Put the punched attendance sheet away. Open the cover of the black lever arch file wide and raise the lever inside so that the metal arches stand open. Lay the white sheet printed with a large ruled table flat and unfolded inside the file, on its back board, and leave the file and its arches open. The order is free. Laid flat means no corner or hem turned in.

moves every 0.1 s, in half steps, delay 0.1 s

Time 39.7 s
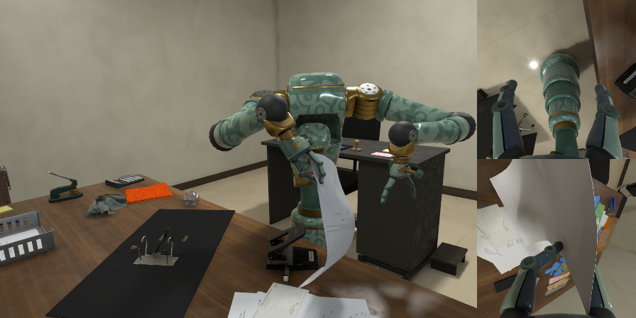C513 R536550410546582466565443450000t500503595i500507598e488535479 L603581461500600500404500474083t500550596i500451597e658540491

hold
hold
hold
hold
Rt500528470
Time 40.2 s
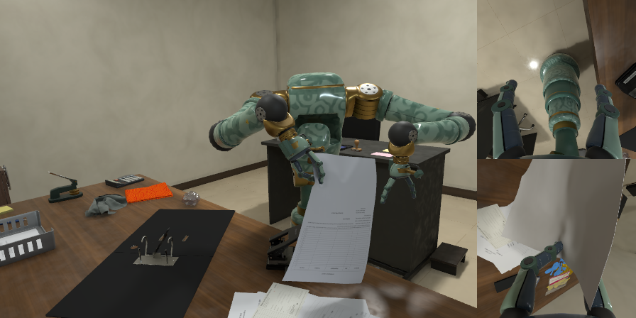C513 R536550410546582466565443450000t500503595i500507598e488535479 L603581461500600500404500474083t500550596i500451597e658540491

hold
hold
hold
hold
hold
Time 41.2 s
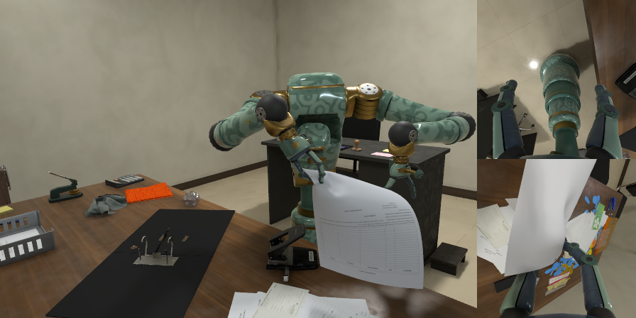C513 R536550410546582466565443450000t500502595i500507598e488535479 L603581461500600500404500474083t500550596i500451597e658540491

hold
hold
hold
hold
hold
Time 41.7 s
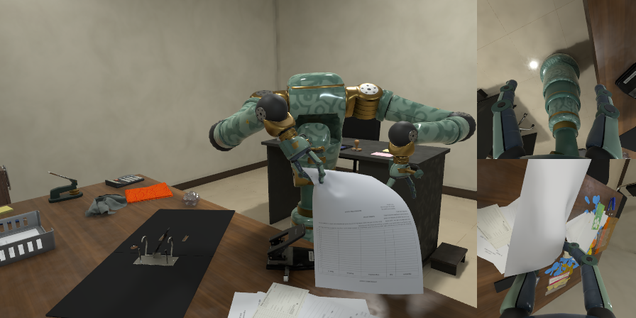C513 R536550410546582466565443450000t500502595i500507598e488535479 L603581461500600500404500474083t500550596i500451597e658540491

hold
hold
hold
hold
hold
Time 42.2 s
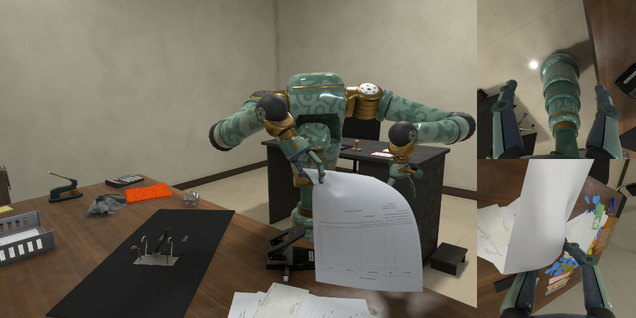C513 R536550410546582466565443450000t500502595i500507598e488535479 L603581461500600500404500474083t500550596i500451597e658540491

hold
hold
hold
hold
hold
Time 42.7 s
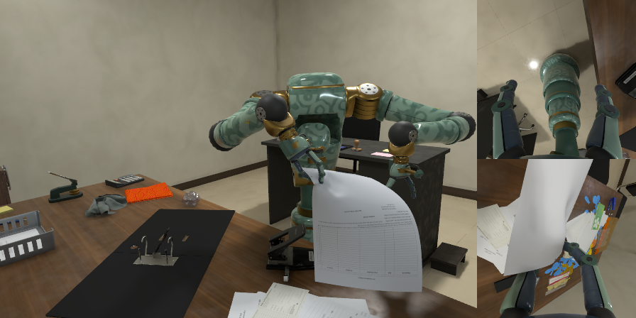C513 R536550410546582466565443450000t500502595i500507598e488535479 L603581461500600500404500474083t500550596i500451597e658540491

hold
hold
hold
hold
hold
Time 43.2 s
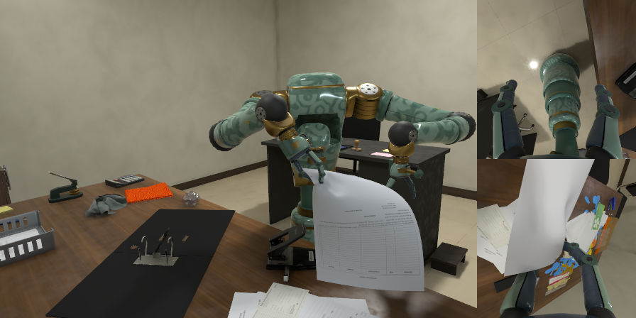C513 R536550410546582466565443450000t500502595i500507598e488535479 L603581461500600500404500474083t500550596i500451597e658540491

hold
hold
hold
hold
hold
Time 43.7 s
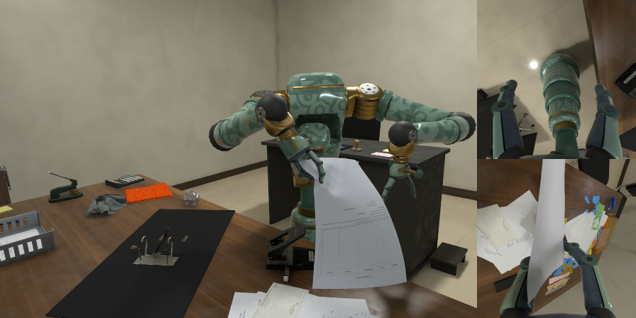C513 R536550410546582466565443450000t500502595i500507598e488535479 L603581461500600500404500474083t500550596i500451597e658540491

hold
hold
hold
hold
hold
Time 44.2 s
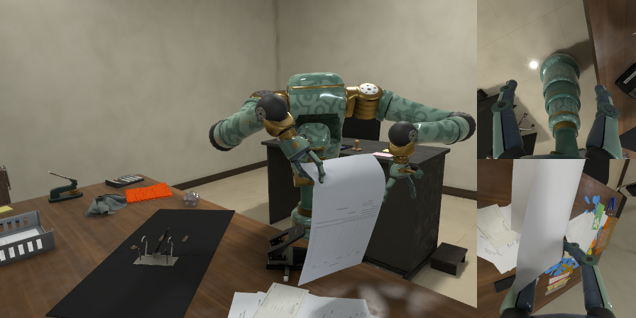C513 R536550410546582466565443450000t500502595i500507598e488535479 L603581461500600500404500474083t500550596i500451597e658540491

hold
hold
hold
hold
hold
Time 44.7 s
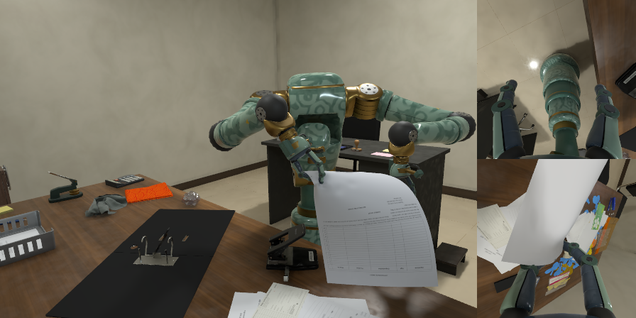C513 R536550410546582466565443450000t500502595i500507598e488535479 L603581461500600500404500474083t500550596i500451597e658540491

hold
hold
hold
hold
hold
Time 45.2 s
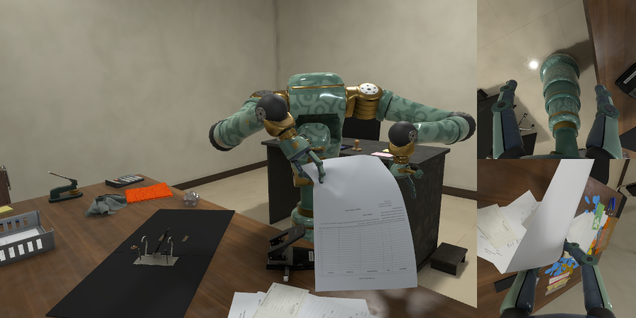C513 R536550410546582466565443450000t500502595i500507598e488535479 L603581461500600500404500474083t500550596i500451597e658540491

hold
hold
hold
hold
hold
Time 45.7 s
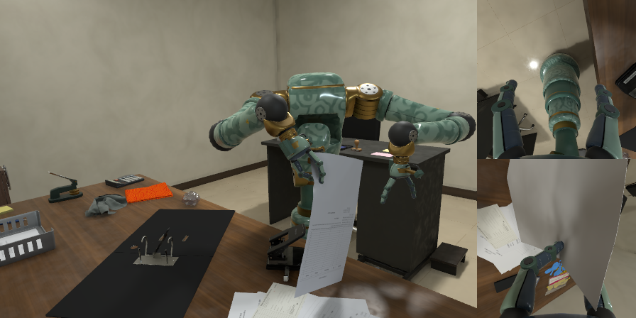C513 R536550410546582466565443450000t500502595i500507598e488535479 L603581461500600500404500474083t500550596i500451597e658540491

hold
hold
hold
hold
hold
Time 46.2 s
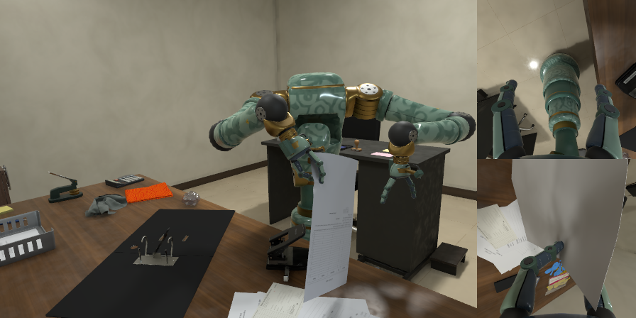C513 R536550410546582466565443450000t500502595i500507598e488535479 L603581461500600500404500474083t500550596i500451597e658540491

hold
hold
hold
hold
hold
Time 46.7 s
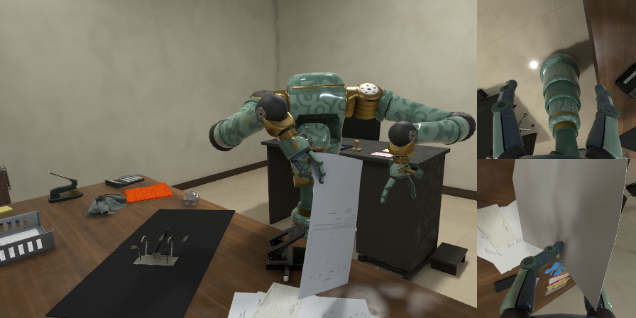C513 R536550410546582466565443450000t500502595i500507598e488535479 L603581461500600500404500474083t500550596i500451597e658540491

hold
hold
hold
hold
hold
R481490508498512500500
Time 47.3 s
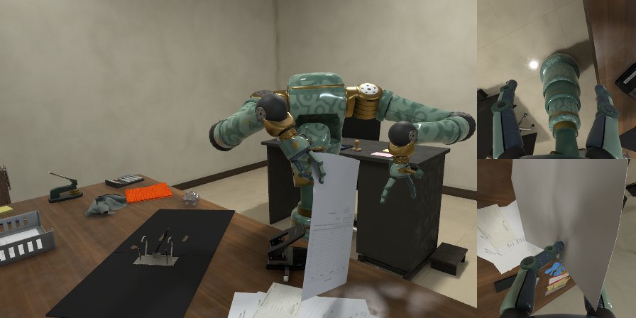C513 R536550410546582466565443450000t500502595i500507598e488535479 L603581461500600500404500474083t500550596i500451597e658540491

R460482514498524500500
R442474520498536498500
R427468523498544498500
R419466524496548498500
R417470524496550498500e452484540
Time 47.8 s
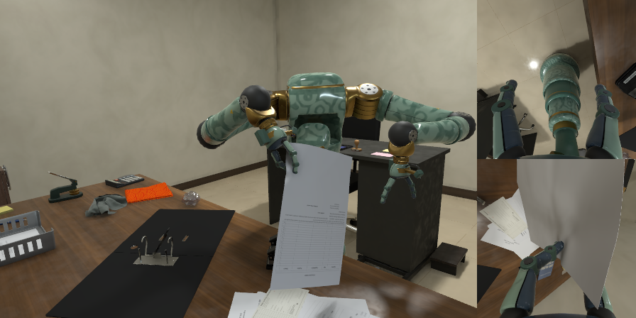C513 R521544414534581452547441434000t500502595i500507598e479534485 L603581461500600500404500474083t500550596i500451597e658540491

R417476524496550498500
R415480524496550498500
R415486526498550500500
R415490526498550500500
R413494524496550500500
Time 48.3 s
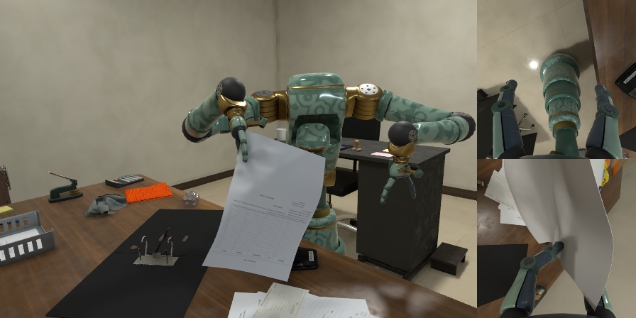C513 R498539420509579439511438422000t500502595i500507598e467531496 L603581461500600500404500474083t500550596i500451597e658540491

R413498524496550500500
R413500524496550502500
R413502524496550502500
R415502524498550502500
R415502524498550502500
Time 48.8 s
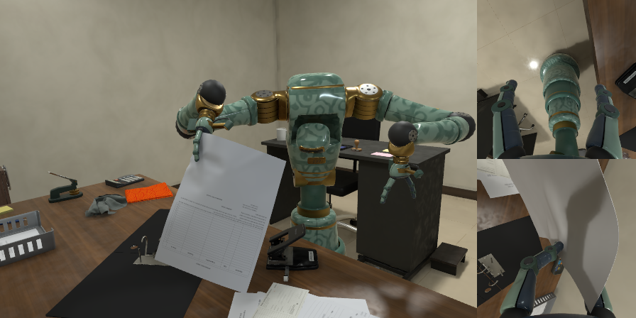C513 R473539426479576439475435428000t500503595i500507598e461530507 L603581461500600500404500474083t500550596i500451597e658540491

R413502524496550502500
R413502524496550502500
R415502522498550502500e497492506
R415502522498548502500
R411502524498544504500
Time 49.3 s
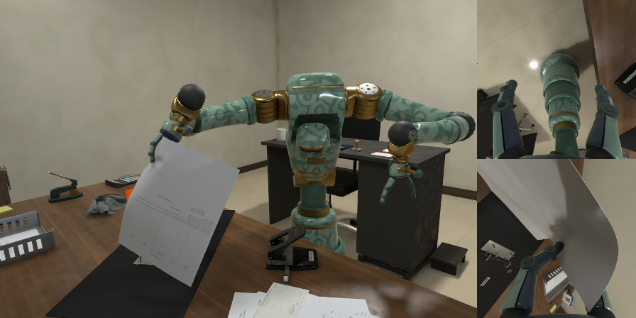C513 R449540432452574454446433449000t500503595i500507598e459528511 L603581461500600500404500474083t500550596i500451597e658540491

R413506526498540504500
R431516525498524504500
R453528524
R482532518498500504500
R509534515497500506500
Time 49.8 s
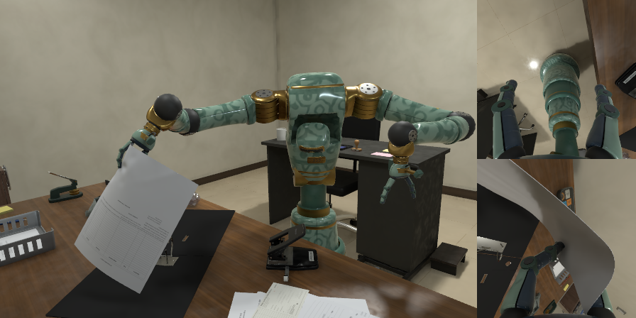C513 R430544439440572465438431464000t500503594i500508598e457528515 L603581461500600500404500474083t500550596i500451597e658540491

R528542519497500508500
R542552524495500508500
R551554531493500509500
R557556532493500509500
R552564527495500510500
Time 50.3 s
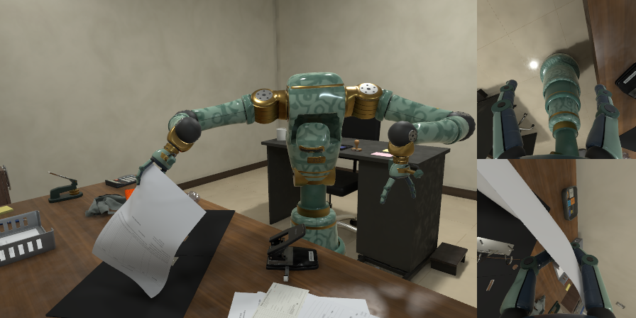C513 R440558444435565462444424467000t500503594i500508598e456530522 L603581461500600500404500474083t500550596i500451597e658540491

R540572518495500510500
R529578511495500508500
R524580506495500506500
R518578504495500506500e510530485
R516572506497500506500
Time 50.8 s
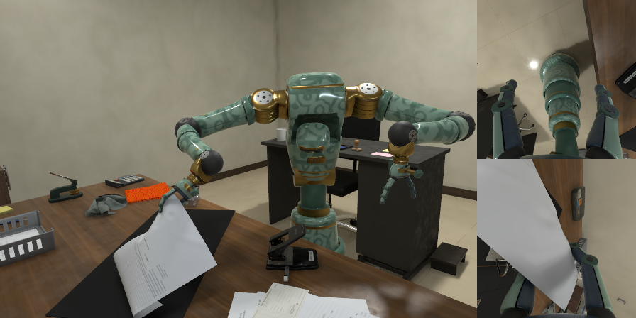C513 R449579448430559459449419471000t500503594i500508598e457536523 L603581461500600500404500474083t500550596i500451597e658540491

R514566505497500506500
R511562507495500506500
R507558509495500506500
R507556509497500506500
R507554509497500506500
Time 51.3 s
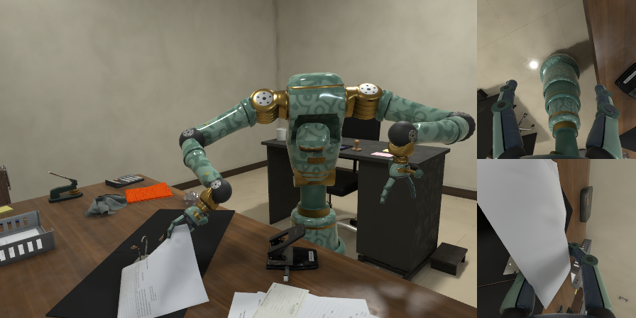C513 R452596449427553457454415473000t500503594i500507598e460545520 L603581461500600500404500474083t500550596i500451597e658540491

R507552509497500506500
R507548509497500506500
R505538507497500506500
R502520504
R502506502
